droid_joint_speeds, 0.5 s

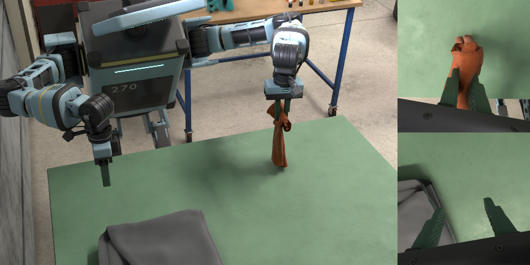R joints 133 33 -89 83 95 -95 -36, 598 -194 164, 9 -1 -100, -99 6 -9, 61. L joints 153 56 -110 91 106 -98 19, 529 376 204, 1 3 -100, -24 -97 -3, 15. Torso joints 350. Base. Camera 1702 -267 1091, -77 24 -59, 30 95 0

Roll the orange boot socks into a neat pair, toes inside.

[0.00, 0.00, 0.00, 0.00, 0.00, 0.00, 0.00, 0.45, -0.02, -0.06, -0.04, 0.22, -0.06, 0.10, 0.26, 0.91, 0.001, 0.000, 0.000, 0.000]
